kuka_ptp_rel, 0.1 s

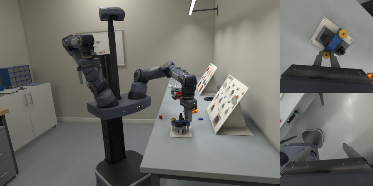R joints -4 -18 -8 106 -23 91 -4, 270 -343 328, 0 0 -100, 0 -100 0, 110. L joints -7 78 37 32 -55 86 -83, 661 37 82, 0 0 -100, -93 37 0, 25. Torso joints 499. Base. Camera 1301 -805 511, -76 60 -25, 63 77 -6

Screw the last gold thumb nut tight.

L: PTP_REL {A1 0.13, A2 0.17, A3 0.56, A4 -0.22, A5 -0.40, A6 0.22, A7 -12.20}
L: GRIP(19.2)
